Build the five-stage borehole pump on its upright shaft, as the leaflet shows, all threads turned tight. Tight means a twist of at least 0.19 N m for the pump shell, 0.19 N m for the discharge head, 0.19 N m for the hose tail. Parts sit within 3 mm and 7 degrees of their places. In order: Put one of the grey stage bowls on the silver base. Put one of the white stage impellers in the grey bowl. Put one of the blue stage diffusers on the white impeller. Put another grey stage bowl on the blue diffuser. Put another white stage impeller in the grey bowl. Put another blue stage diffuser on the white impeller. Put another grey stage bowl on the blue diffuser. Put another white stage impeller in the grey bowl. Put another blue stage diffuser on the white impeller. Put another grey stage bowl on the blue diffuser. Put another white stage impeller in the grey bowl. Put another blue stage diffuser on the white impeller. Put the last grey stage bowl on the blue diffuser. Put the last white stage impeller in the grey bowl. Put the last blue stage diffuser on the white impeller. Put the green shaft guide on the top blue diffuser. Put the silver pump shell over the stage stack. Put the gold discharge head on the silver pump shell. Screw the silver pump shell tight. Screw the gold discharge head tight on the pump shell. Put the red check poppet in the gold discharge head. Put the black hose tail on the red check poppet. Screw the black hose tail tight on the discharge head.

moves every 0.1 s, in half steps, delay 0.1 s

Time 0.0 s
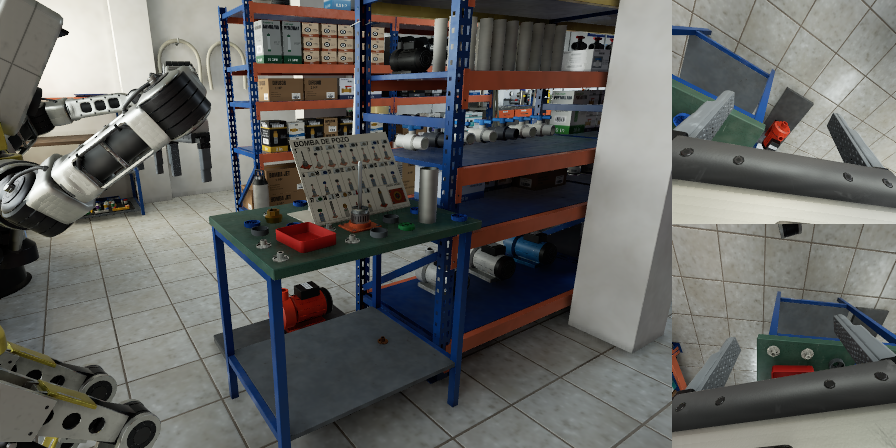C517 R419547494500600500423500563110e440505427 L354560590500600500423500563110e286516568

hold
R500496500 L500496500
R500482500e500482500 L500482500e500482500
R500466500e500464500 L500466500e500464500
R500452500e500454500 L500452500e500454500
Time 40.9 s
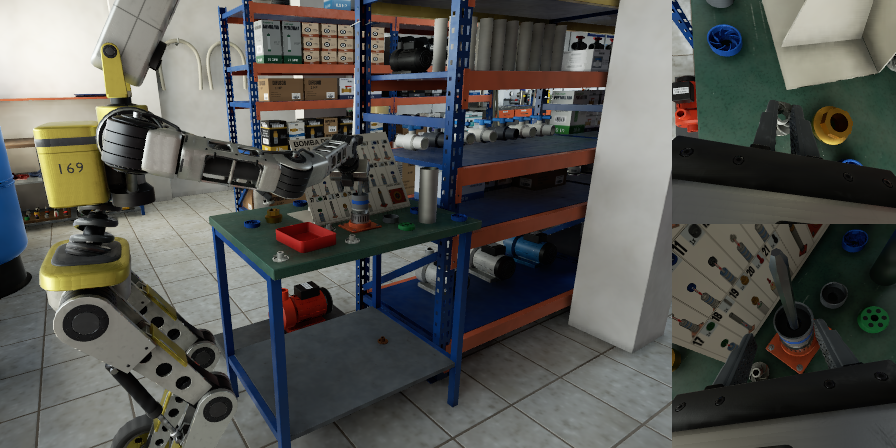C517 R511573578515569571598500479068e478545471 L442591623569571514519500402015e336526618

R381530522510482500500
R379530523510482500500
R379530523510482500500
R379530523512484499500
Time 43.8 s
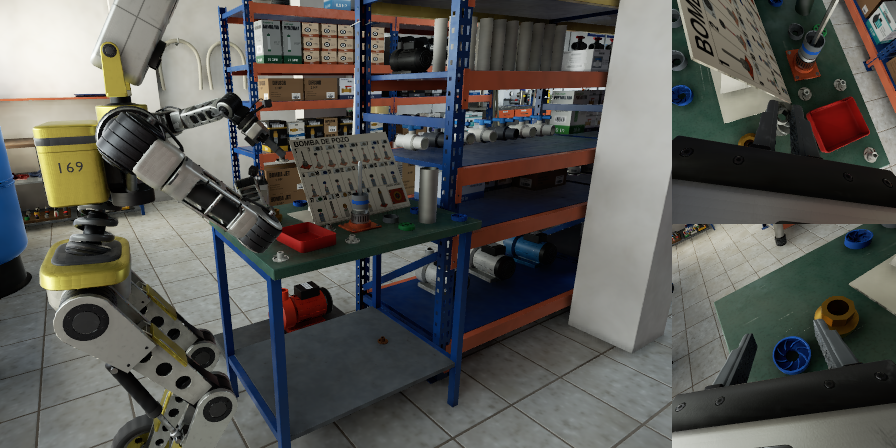C517 R431593592484550585598500518068e459572476 L466547592570571507511500401015e370526623

L630486497502504499500e618500477
L632490501501504497500e609500468
L629494500499504498500e604502460
L624496496499504498500e602494451
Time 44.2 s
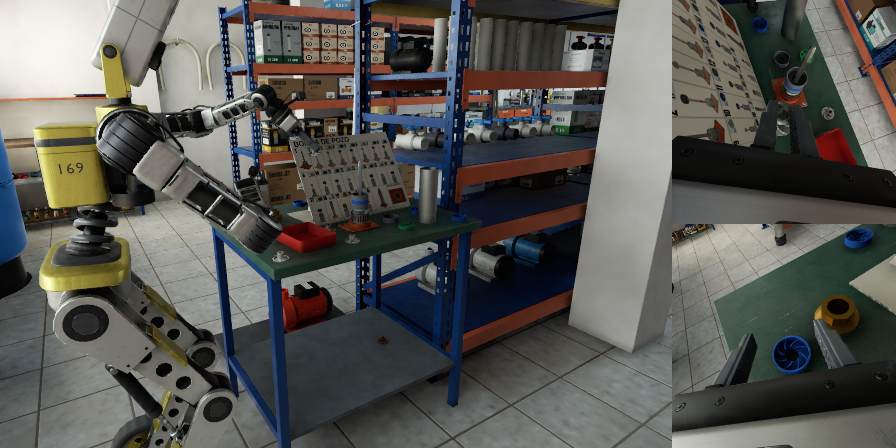C517 R431593592484550585598500518068e459572476 L493544591570571505507500400015e395526616

L613504484502504499500
L599510475502504499500
L575512475
L552512481501502497500
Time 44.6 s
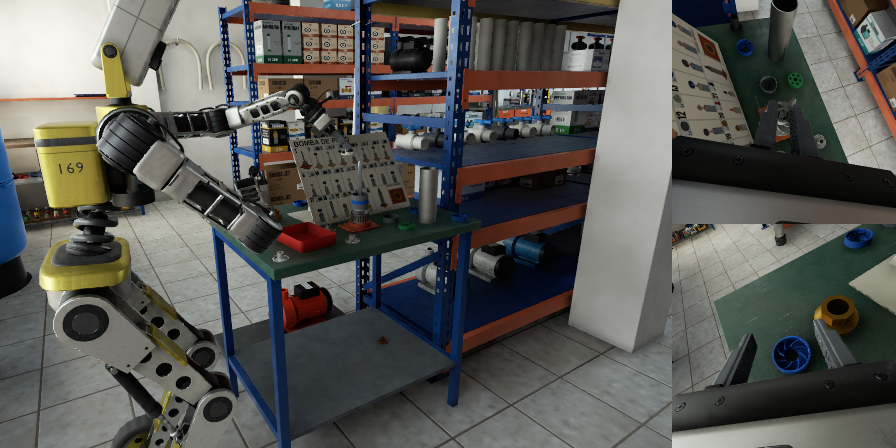C517 R431593592484550585598500518068e459572476 L516544586570572503504500400015e412524605

L528508491
hold
hold
hold
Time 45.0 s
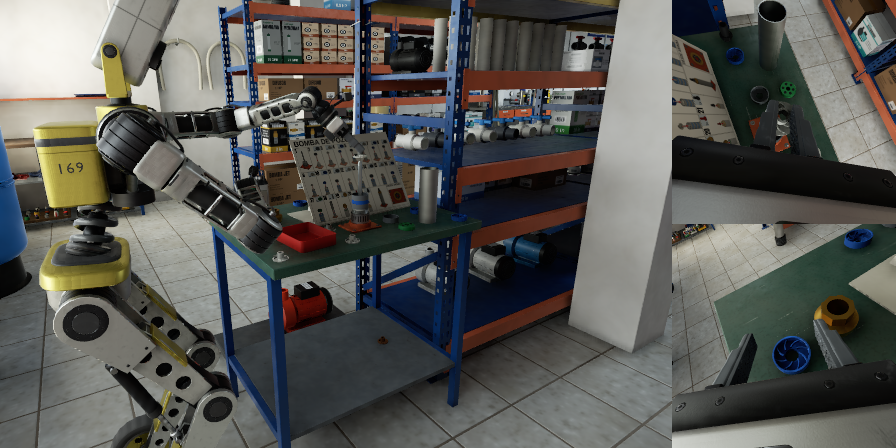C517 R431593592484550585598500518068e459572476 L521546584571571502504500400015e415525602

hold
hold
L499502503
hold
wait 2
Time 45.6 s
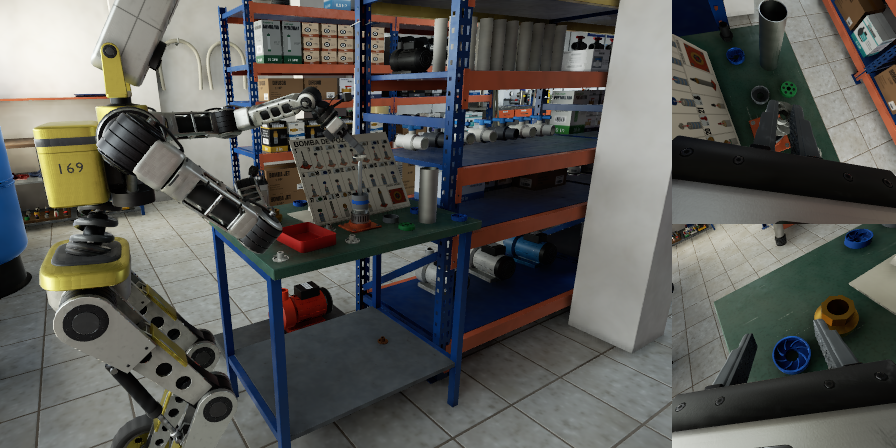C517 R431593592484550585598500518068e459572476 L521546585571571502504500400015e415525602

R500512500 L500512500
R500526500 L500524500
R500536500 L500530500
R502538499 L500526500
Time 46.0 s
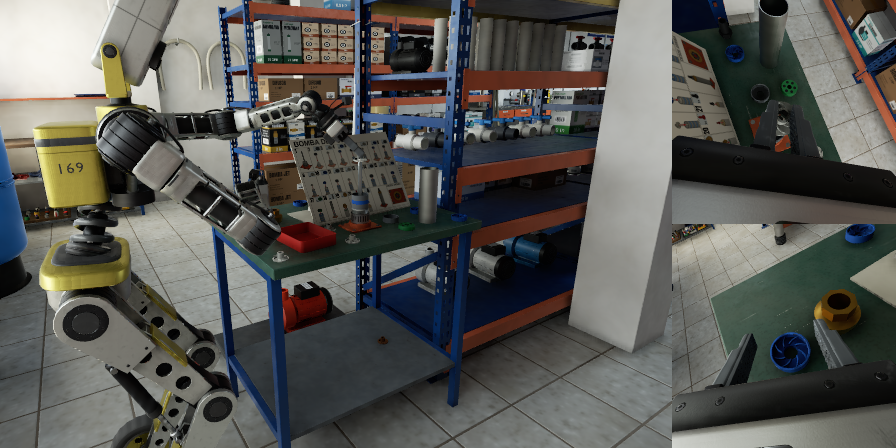C517 R431597592484550585598500518068e458574475 L521550585571571503504500400015e414527603

R502532499 L500526500
R500524500 L498532501
R501514502 L501540502
R500506500500500500481 L501542502
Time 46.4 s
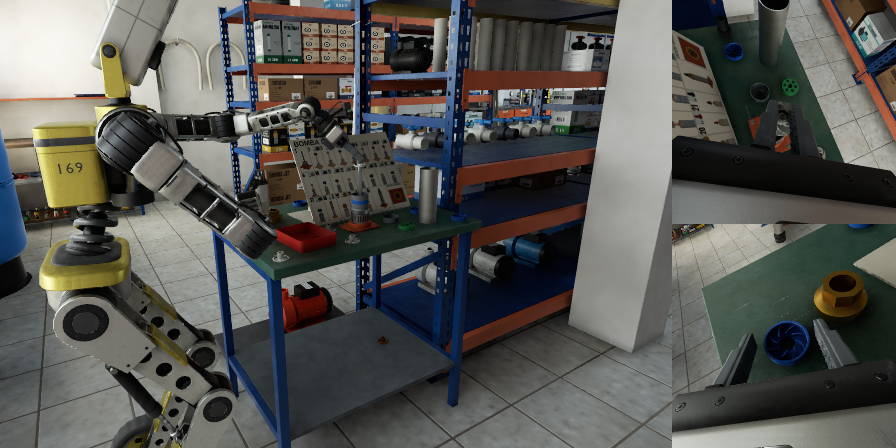C517 R431603592484550585598500518068e456575475 L521554585572570502503500400015e413529603

L500542500
L500542500
L501542502
R503496501 L501544502
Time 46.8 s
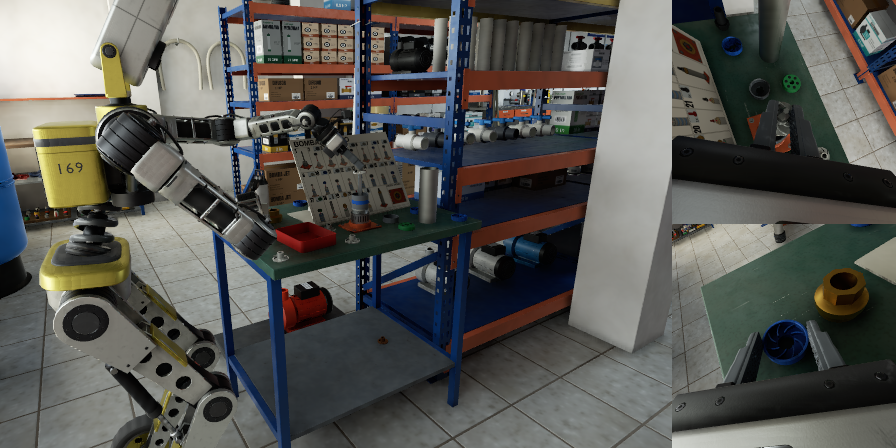C517 R431603592484550585598500518052e456575475 L521559585572570502503500400015e413532603

R501478502e513486505 L500552500
R501456502e519480506 L500562500
R501448502e516482506 L501572502
R503452501 L501578502
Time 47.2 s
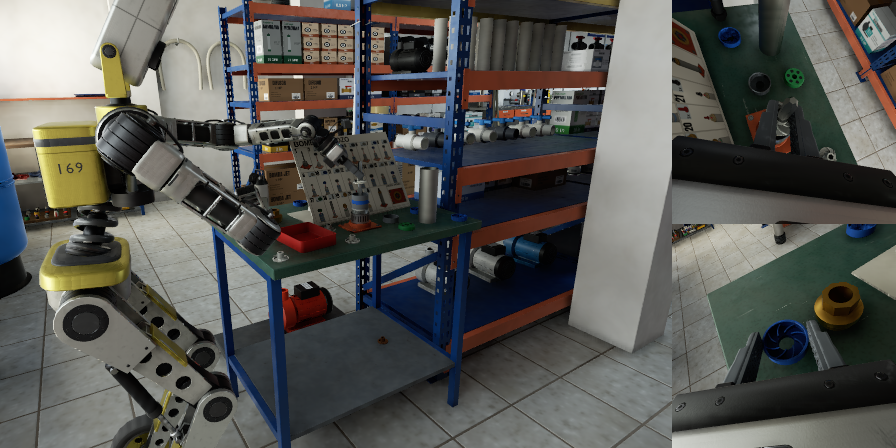C517 R431595592484550585598500518052e459572476 L521569585572570502503500400015e412536603

R501472502 L498570501
R501490502 L498556501
L500542500
L500534500
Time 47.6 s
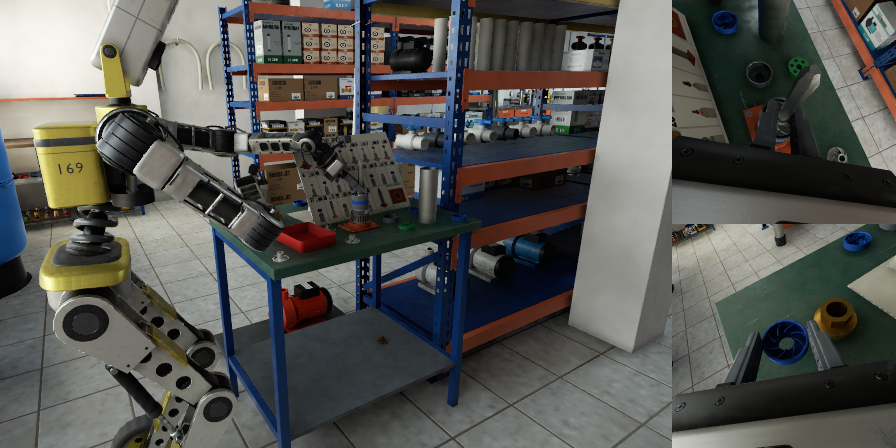C517 R431591592484550585598500518052e460571476 L521578585572570502503500400015e412541602

L498530501
L498530501
L498532501
hold
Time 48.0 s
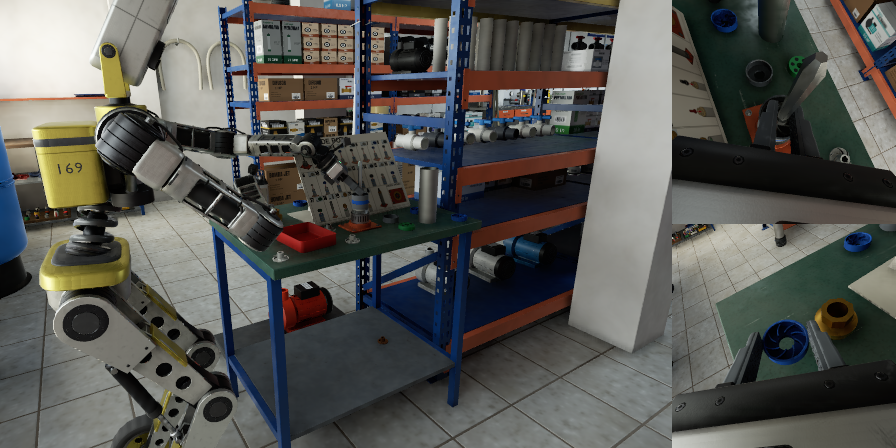C517 R431591592484550585598500518052e460571476 L521578585573569502503500400015e412541602

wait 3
R504502502
hold
R504502502
hold
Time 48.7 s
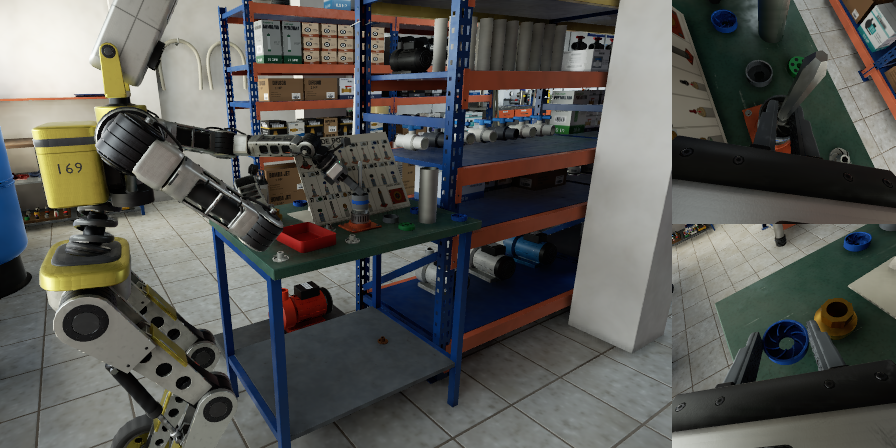C517 R431591592484550585598500518052e460571476 L521578585573569502503500400015e411541602

hold
L498524501
L498516501
L498510501
L498504501
L498502501
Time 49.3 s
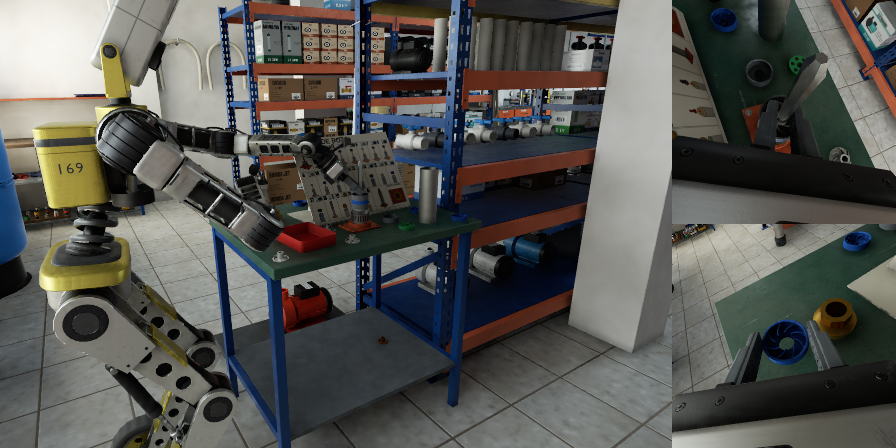C517 R431592592484550585598500518052e460571476 L521578585572570502503500400015e412541602

L500502500499500503510
L498502501499500503508
hold
hold
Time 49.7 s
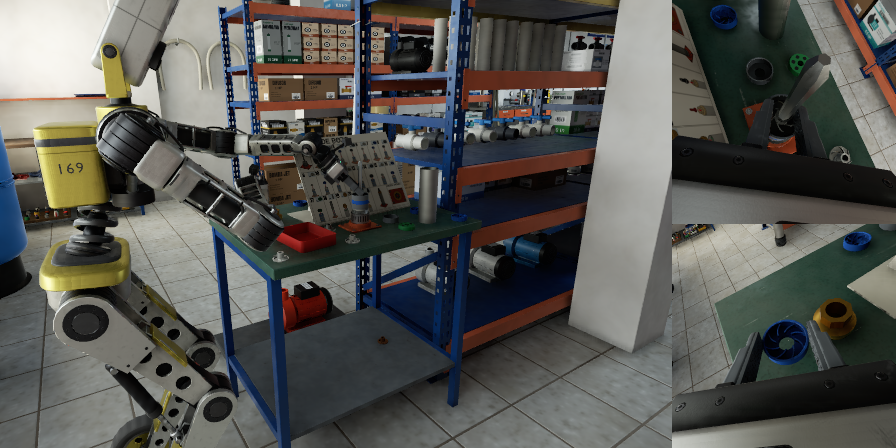C517 R431592592484550585598500518052e460571476 L520579585571571502503500400023e412541602

L500496500
L494480499
L484462499500500500540
L457448501500502500540
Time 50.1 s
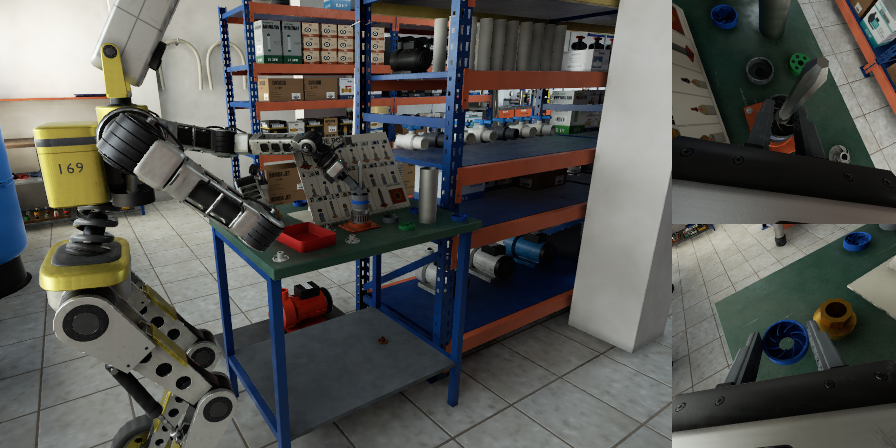C517 R431592592484550585598500518052e460571476 L520576585570571502503500400028e411539603

L427442504500504500524
L403450511501510502500
L389462516499514503500e405478559
L383470518499516503500
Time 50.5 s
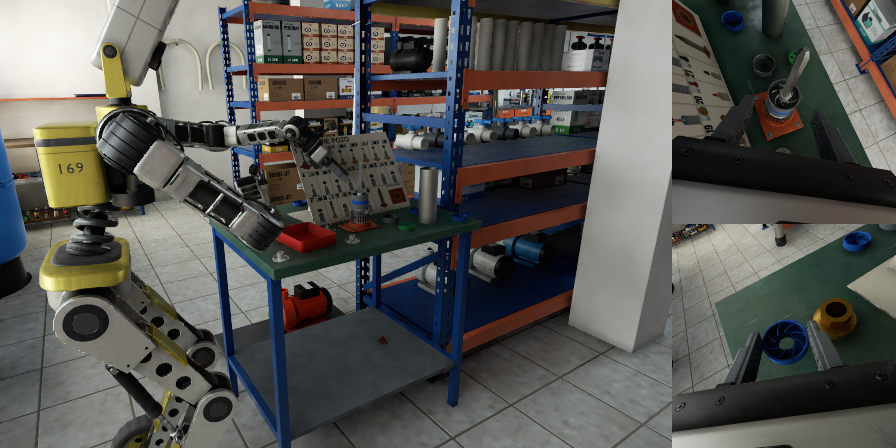C517 R431592592484550585598500518052e460571476 L503565586570571499498500400068e395535615

L382468519499518503500
L382470519501518504500
L383470518501518504500
L383470518499516506500
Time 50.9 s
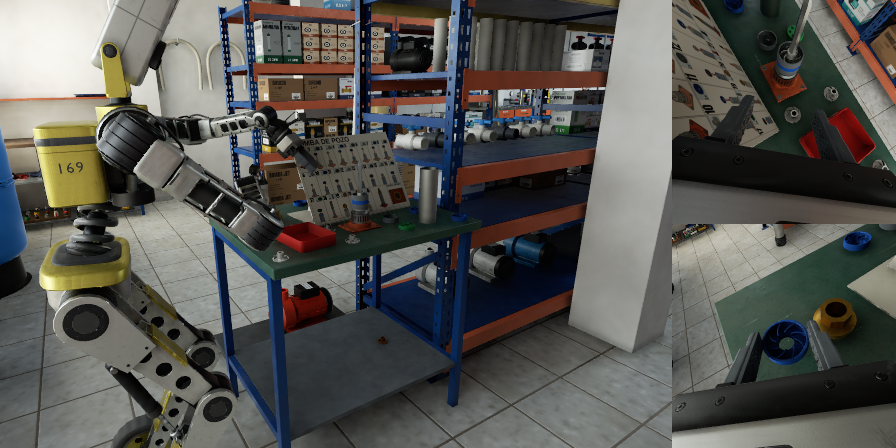C517 R431592592484550585598500518052e460571476 L478558590568573491486501401068e372530622

L382468519499516506500
L382468519501518504500
L382470519501518504500
L382470519501518504500
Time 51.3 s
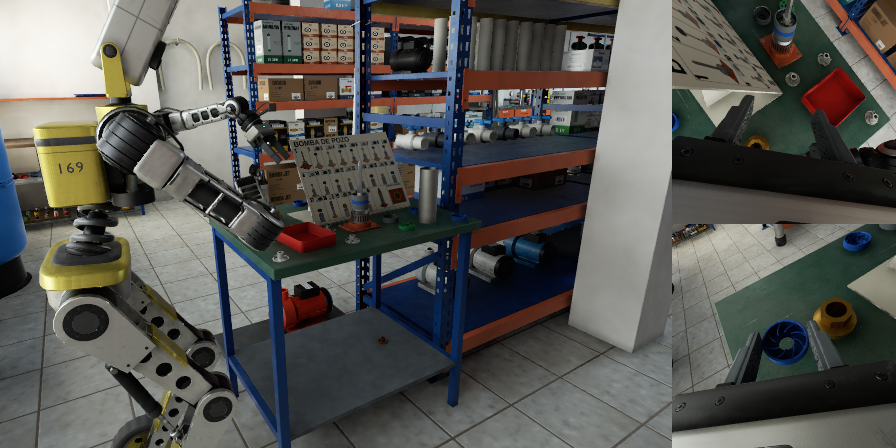C517 R431592592484550585598500518052e460571476 L453551594565574483475500403068e347524622

L383468518499518503500
L388468517499516503500
L395470517501516502500e406482449
L419476513501514502500
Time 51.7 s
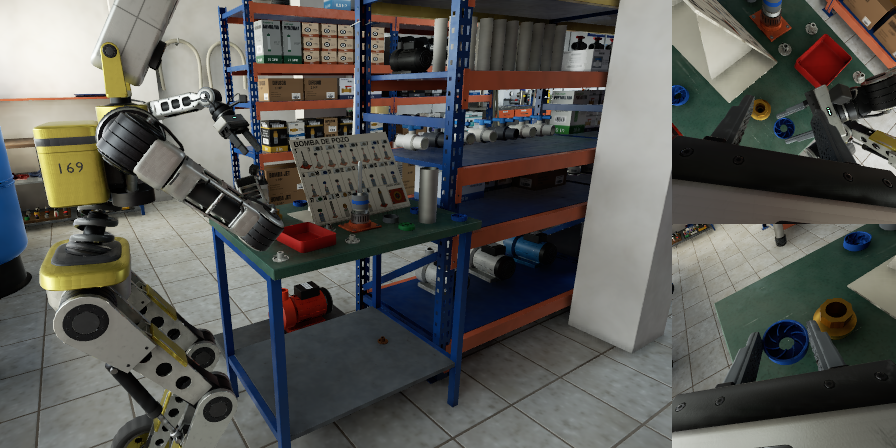C517 R431592592484550585598500518052e460571476 L429545598561576476464500407068e323518612

L445486509
L473494504499504503500
L491498501
hold
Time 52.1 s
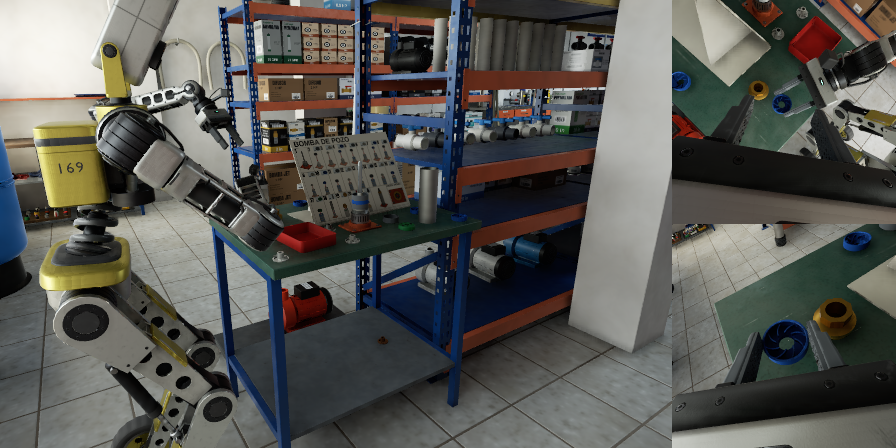C517 R431592592484550585598500518052e460571476 L419542599559577473459500409068e317518608

hold
R519488499 L516512516500494500500
R542474498500504500500 L534524535499486498500
R571456497500506500500 L556540556499478498500
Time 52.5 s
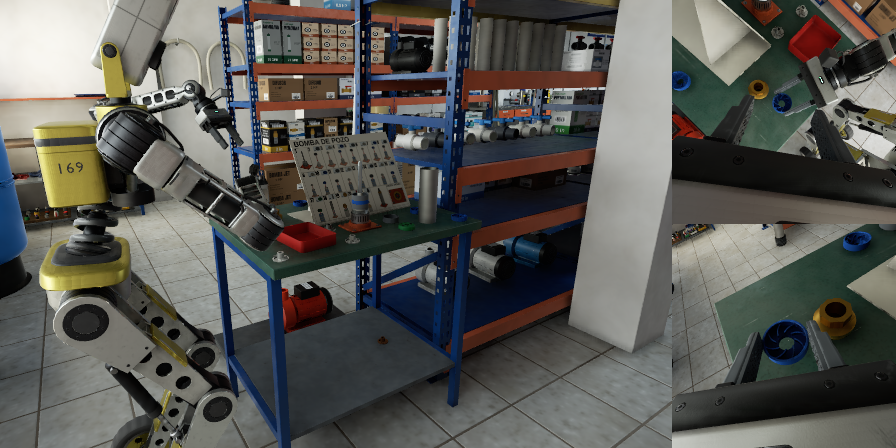C517 R434590592485550585598500518052e462569475 L421544602559577475461500408068e320518609

R589440494500508500500 L572552572501470497500
R603432494500510500500 L581560582501466497500
R606430495500510500500 L585562587501464497500
R608430493500510500500 L584562590501464497500
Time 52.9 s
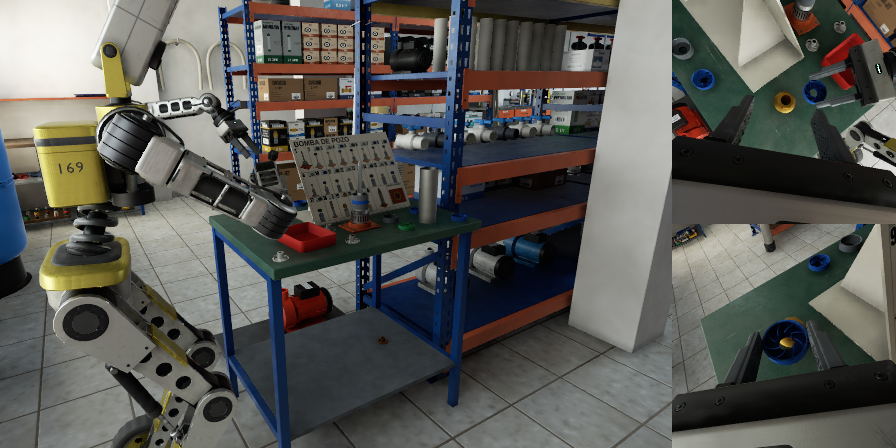C517 R453577591490550586599500511052e471559473 L437555617564575488482500402068e332521617

R608430493500510500500 L583562588499464496500
R608430493500510500500 L583562588501464494500
R608430493500510500500 L583562588502464496500
R608430493500510500500 L583560588502464496500
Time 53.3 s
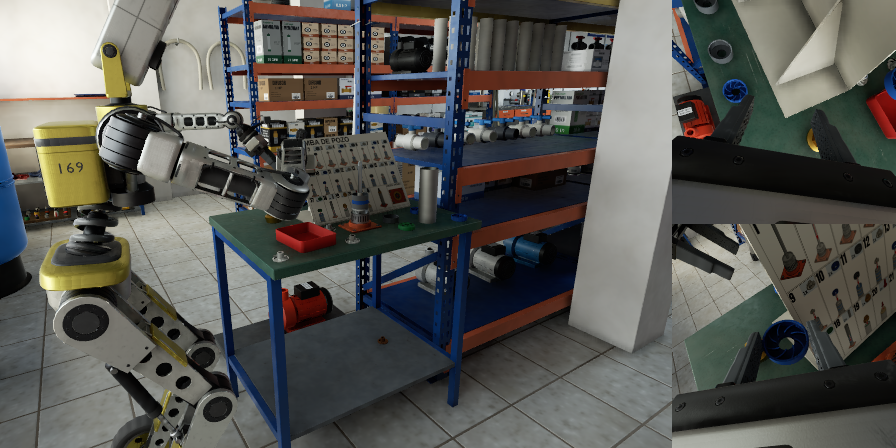C517 R476562589496550587600500504052e477548471 L454568636567574505507500400068e349528622

R608430493500510500500 L583560588501464497500e595534507
R608436493499510498500 L583562588502464496500e603530501
R606444495499510498500 L583558588502464496500
R599468495502510499500 L577556583502464496500
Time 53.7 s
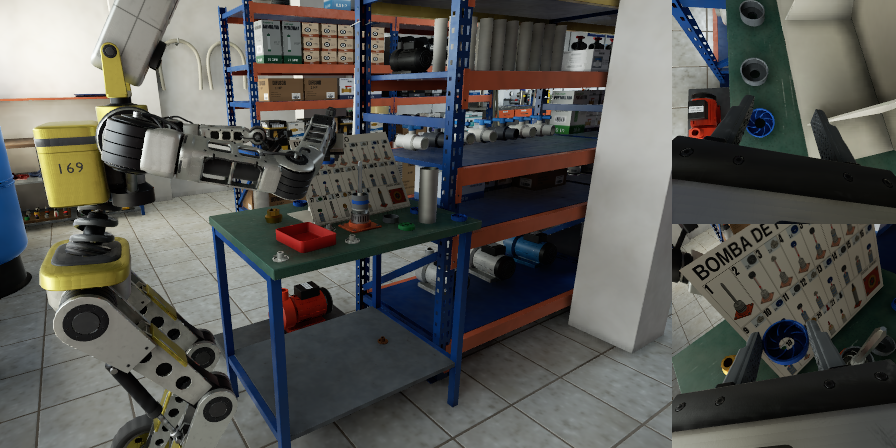C517 R499548588502550586600500497052e479538474 L472582654565572522532500405068e370535622

R589492494502510499500 L571552577503466498500
R574506495500508500500 L556544563503474498500
R558508496500506500500 L542530546502482499500
R533506499 L521514527502488499500
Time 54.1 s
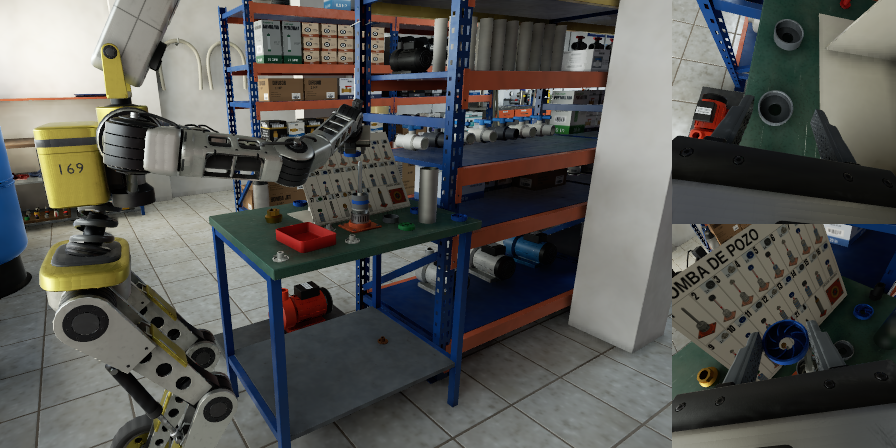C517 R517546587507550586600500491052e478535478 L486592668561571536551500414068e391541615

R512502499 L510502510
R502500499
hold
hold
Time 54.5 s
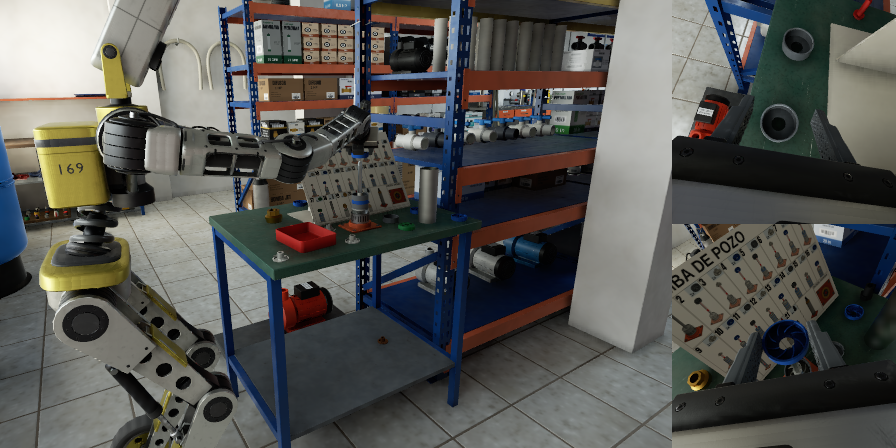C517 R520547586508550586600500490052e478534479 L488593671559571538554500416068e393541614

hold
hold
R497498499
hold
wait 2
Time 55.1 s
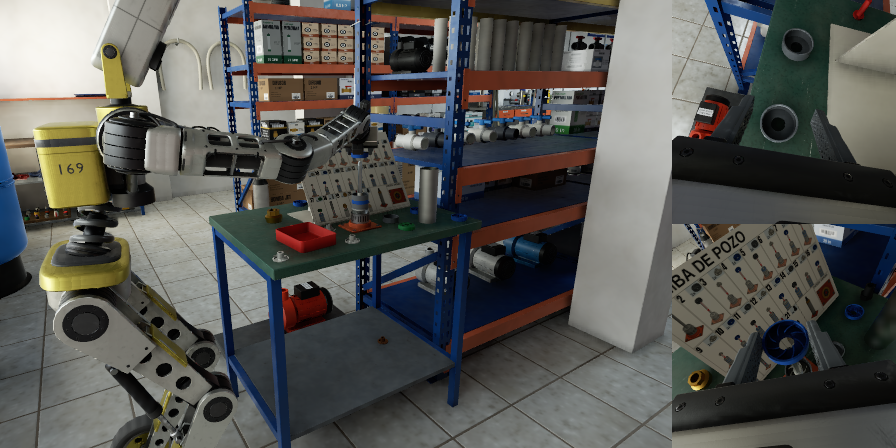C517 R519547586508550586600500490052e478535479 L488593671559571538554500416068e393541614

R500518500 L499514498
R500538500 L499526498
R500564500 L499536498
R500580500 L500536500
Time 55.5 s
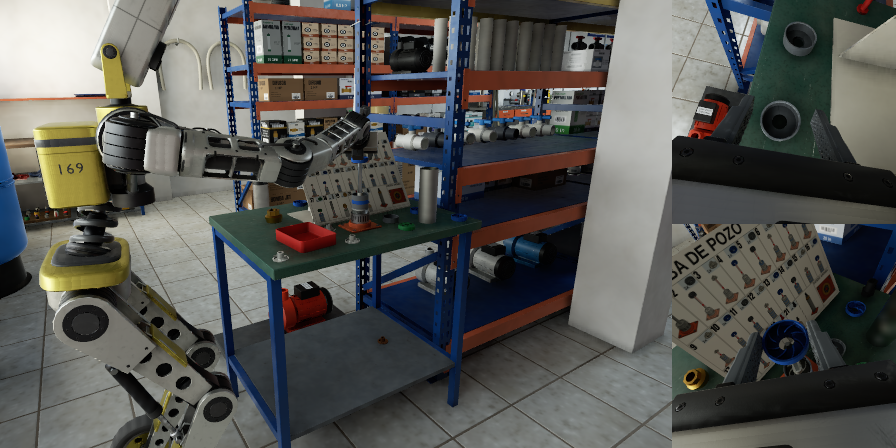C517 R519554586508550586600500490052e477538478 L488597670559571538554500416068e394543613

R502588499 L497534499
R500584500 L500526500
R498568501 L500514500
R498552501 L500504500500500500481
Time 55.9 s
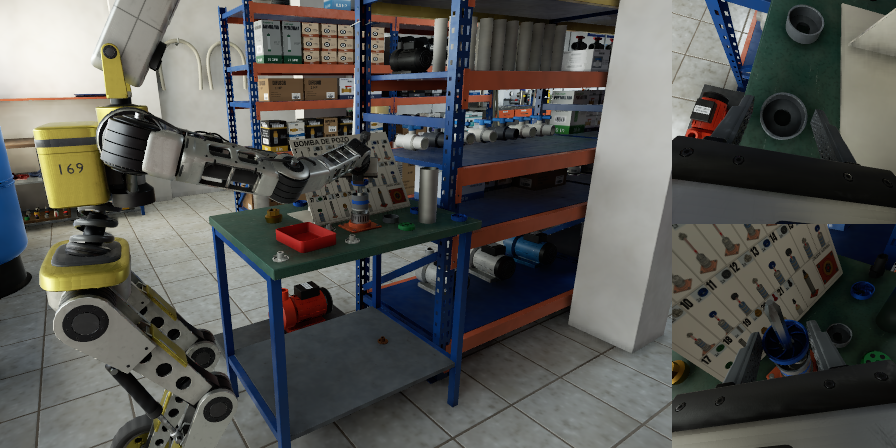C517 R519571586508550586600500490052e474547479 L487603670559571538554500416068e396546612

R500536500
R502524499
R499514498
L500496500
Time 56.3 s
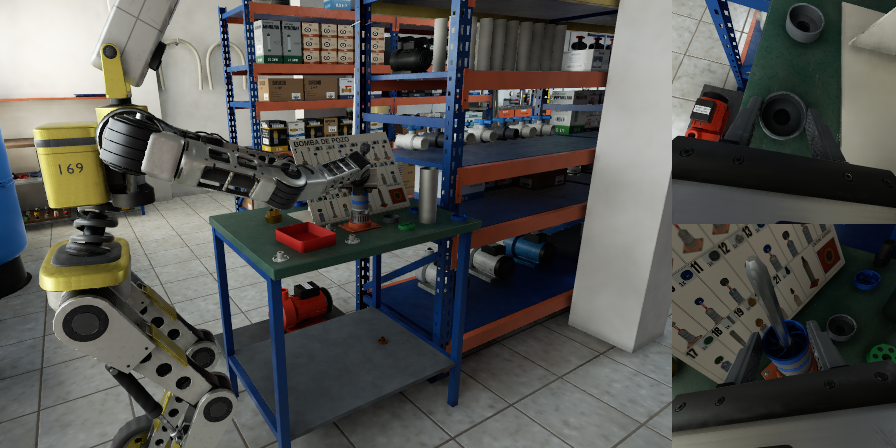C517 R519576586508549586600500490052e473549480 L487603670559571538554500416052e396546612

R500504500 L500478500
L500458500
L501448502
L500452500
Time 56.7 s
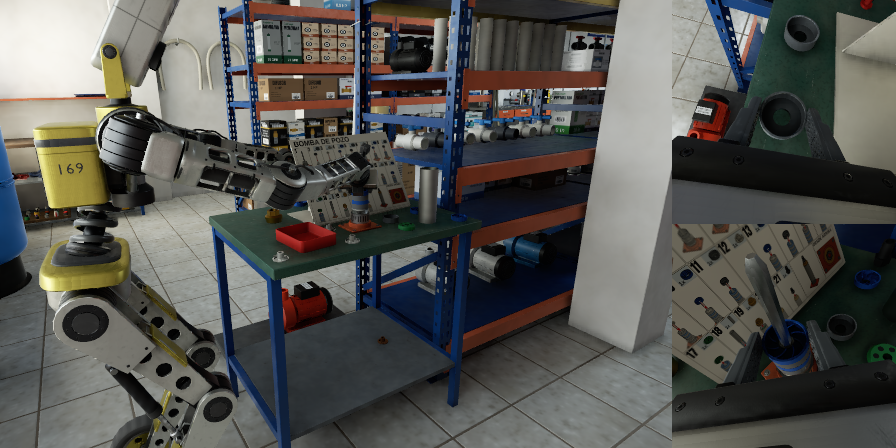C517 R519577586508549587600500490052e473549480 L487596670560571538554500416052e394542614

L500470500
hold
hold
hold
R500504500498500501516 L498480497500504500500
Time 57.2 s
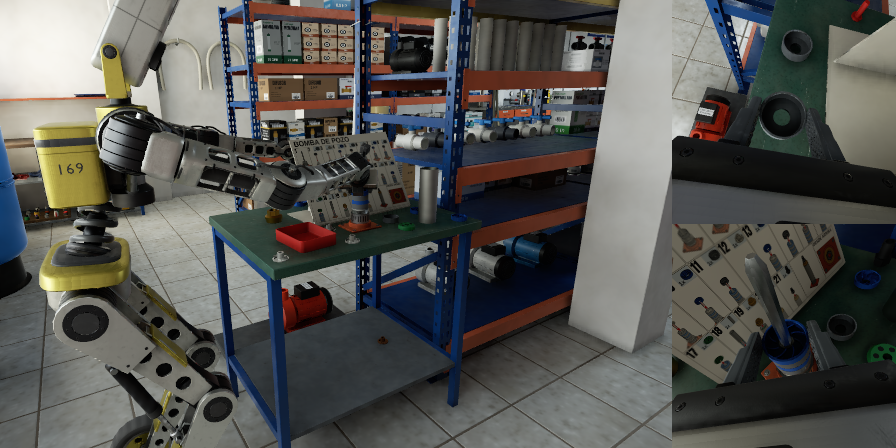C517 R519577586508549586600500490052e473549480 L487592670559571538554500416052e392540615

L495456493500508500500
L494422492500514500500
R499496498 L494400487500518500500
R499486481 L493384483500522500500
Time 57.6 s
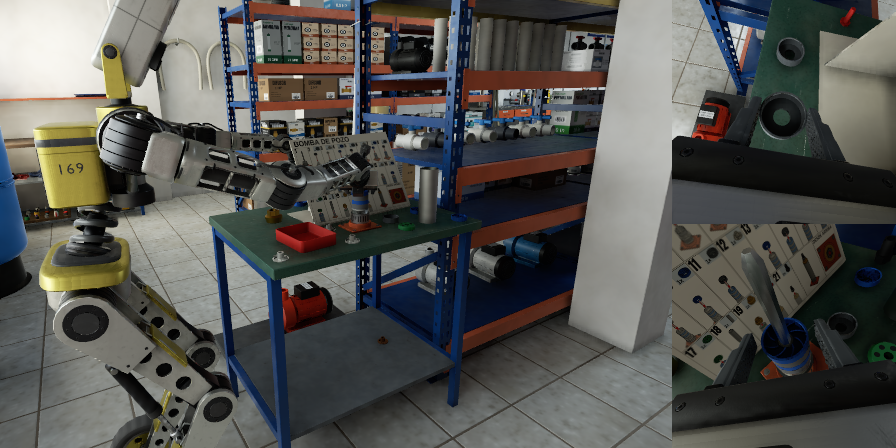C517 R519577586508550586600501490068e473549480 L486580669562571534548500412052e387535618

R494478460499498498478 L492382479500522500500
R482474432499494498500 L498380470500520500500
R463478411497488499500 L507384461500516500500
R440500403493474500500 L518392449500510500500
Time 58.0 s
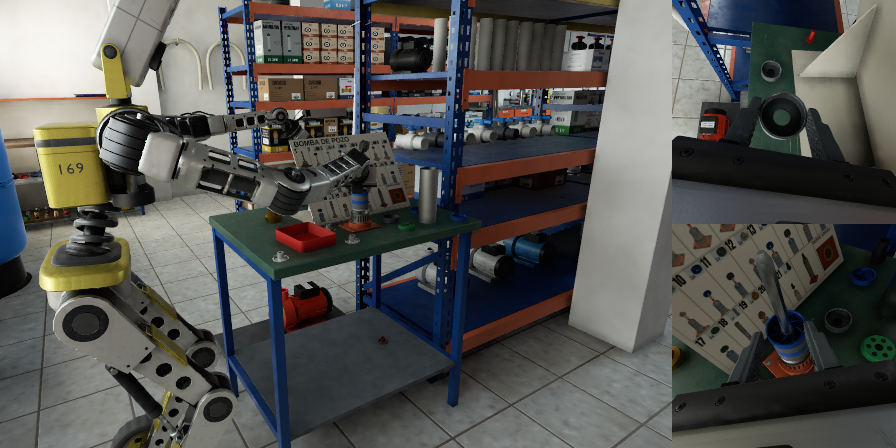C517 R516573576506551586600499493046e478551463 L486555663567571524534500406052e384526620

R418522406488464501500 L529404436498506501500
R406534410488458501500 L538418422498504501500
R404538408487456499500 L546434412500504500500
R406538407487456499500 L551462401500506500500
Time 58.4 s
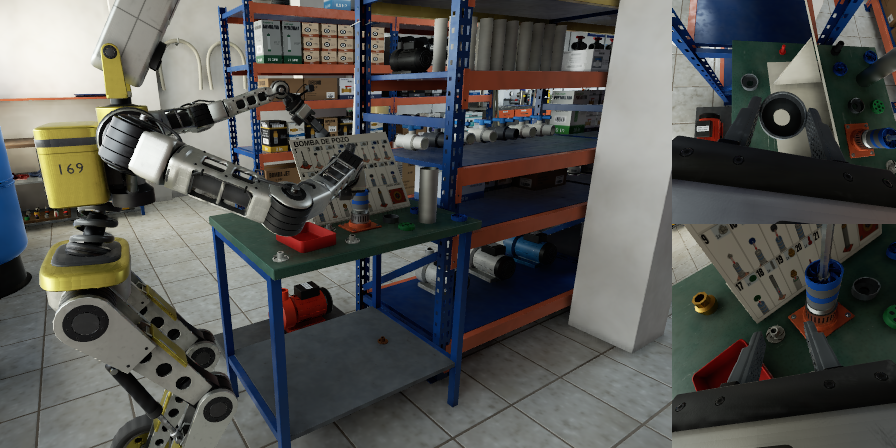C517 R499577556485557581598500518046e478555444 L492535649567571521529500404052e390519618

R407538409488456496500 L552488393500512500500
R407538409488456496500 L553514390499516498500
R406536407488456496500 L550530390499518498500e531508486
R410536409489458495500 L548540391500520500500e530508484
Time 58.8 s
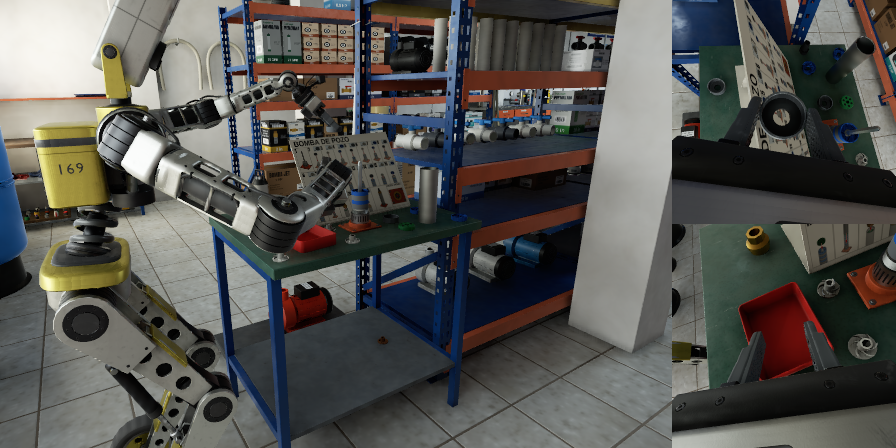C517 R480585536464565567588500547046e475557430 L503534626569571515521500402052e398519615

R416534415491460494500 L548540391500520500500e537510479
R434526434492468496500 L548538394500520500500e545514474
R458518456496478498500 L546536398500520500500
R480508478499488498500 L541530405500520500500
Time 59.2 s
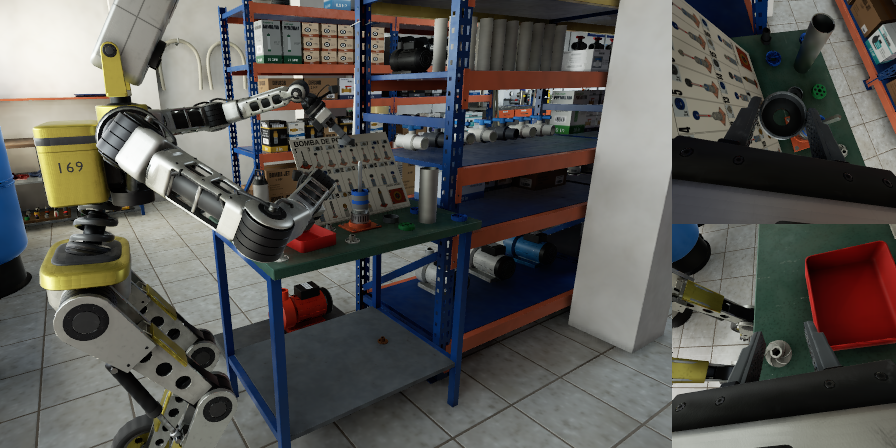C517 R464591520452570552574500568046e472556421 L513542603570571505506500400052e406521609

L534522416500518500500
R500500500 L525514431499514498500
L517510451499510498500
L509506474500506500500
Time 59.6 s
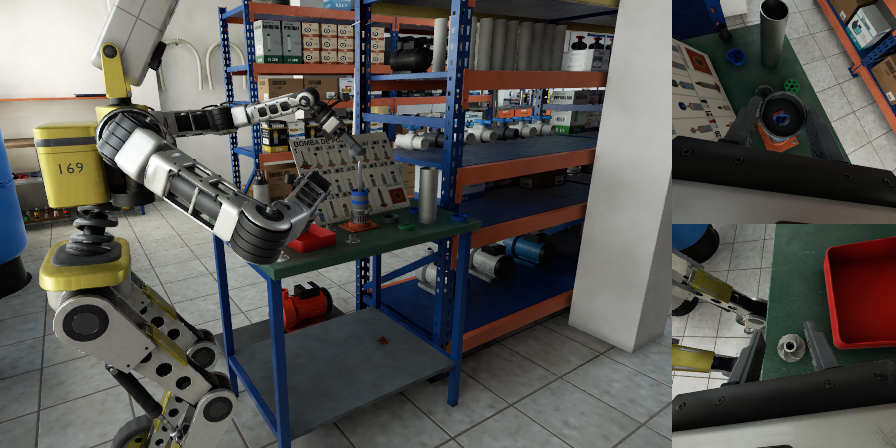C517 R463592518451571551571500570046e471556421 L520547587571571496495500400052e413523604

hold
hold
hold
R500512500500500500483 L500514500
R500526500500502500500 L500534500
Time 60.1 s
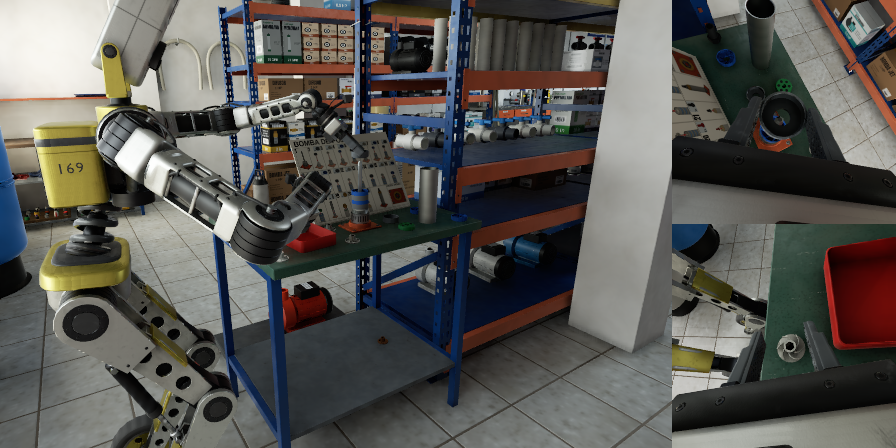C517 R463592519451571551571500570046e471556421 L521547584571571495493500400052e413524604

R502536499 L501558502
R502538499 L499572503
R500534500 L500580500
R500526500 L500578500
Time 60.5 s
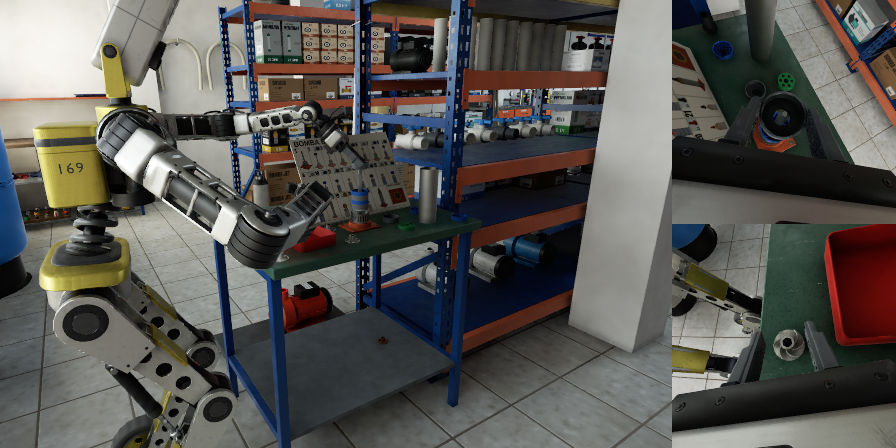C517 R463599518451571551572500569045e470559421 L521560585570571495493500400052e412530604

R500514500 L500564500
R500504500500502500480 L500546500
R500500500 L499530498
L500520500
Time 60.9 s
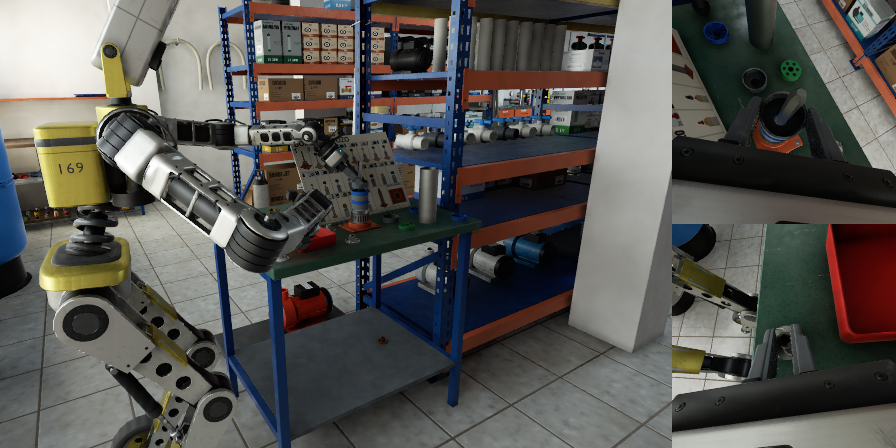C517 R463602519451570552572500569015e469560421 L521572585570571495493500400052e412536604

L500510500
R500496500500500500494
R500478500
R500456500
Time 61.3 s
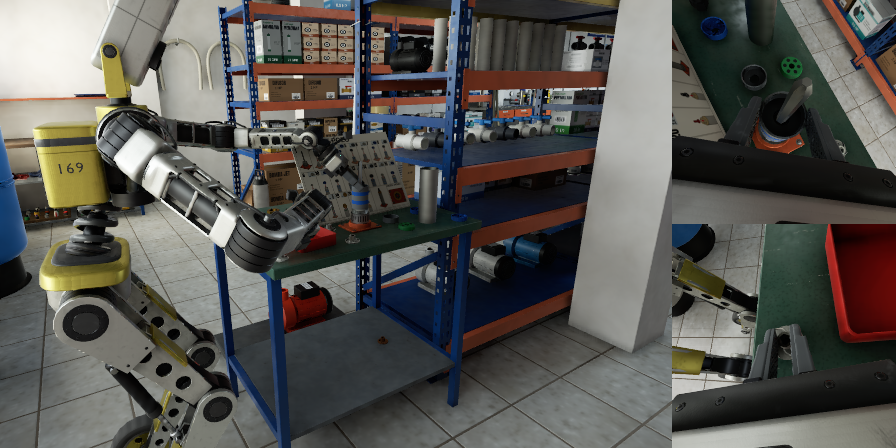C517 R463601518451570552573500569015e469559421 L521574584571571495493500400052e412536604

R500448500
R500452500
R500470500
hold
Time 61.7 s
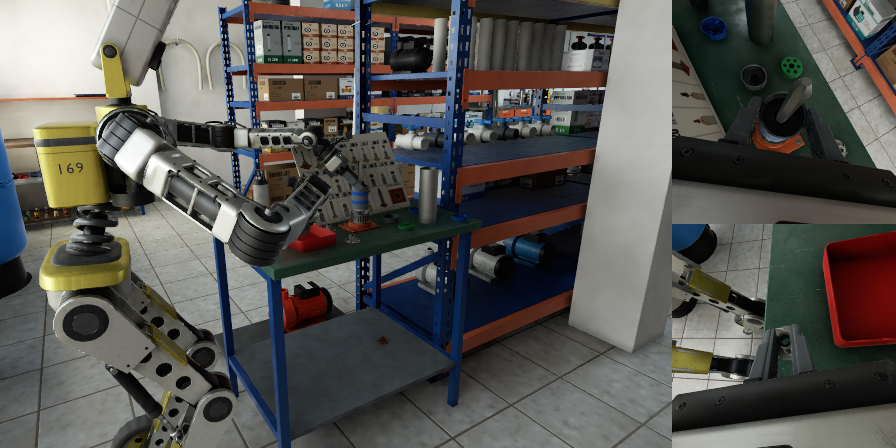C517 R463591518452571552573500569015e471556420 L521574584571571495493500400052e412536604

hold
R501500502
R502498503 L500504500500500500516
R510488515500506500500
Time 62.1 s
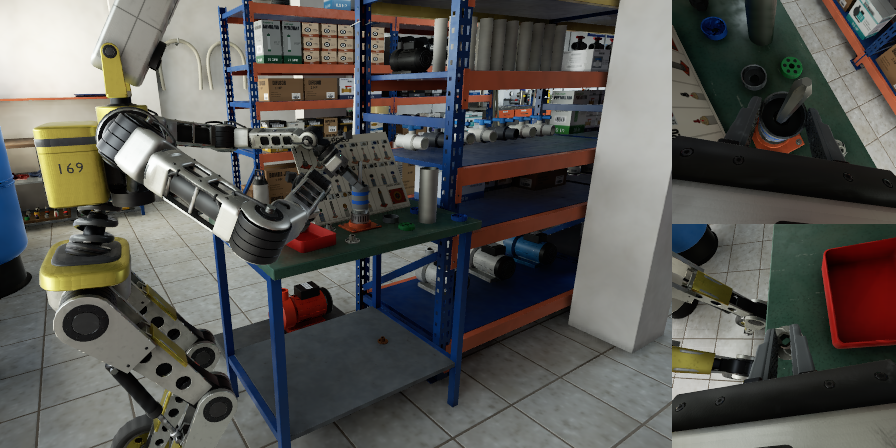C517 R463590519451570552573500569015e471556421 L521574584571570495493500400057e412536604

R524474532500516500500
R543456555500528500500
R557442572500536500500 L498494501
R566432581500542500500 L484482501
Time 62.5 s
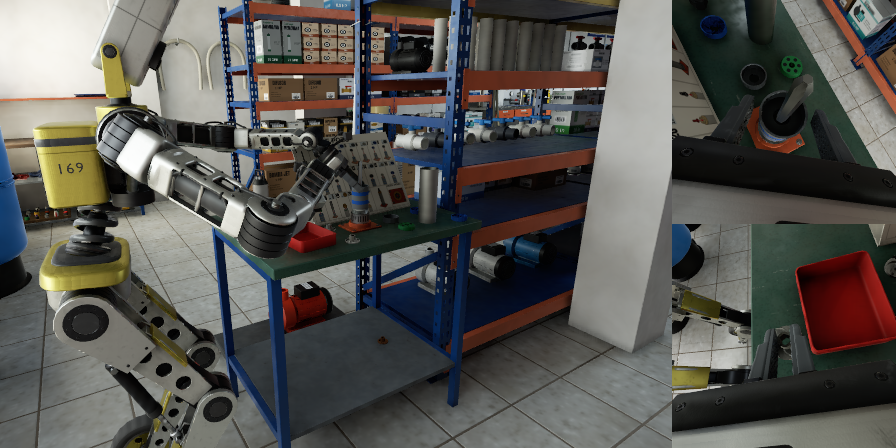C517 R471582529461571559584500555015e475554427 L521574584571571495493500400068e411536604

R568428584500544500500 L465468502
R568428584500544500500 L437454505500498500500
R570430583499544498500 L411450506498494501500
R570430583501544497500 L390466506498490501500
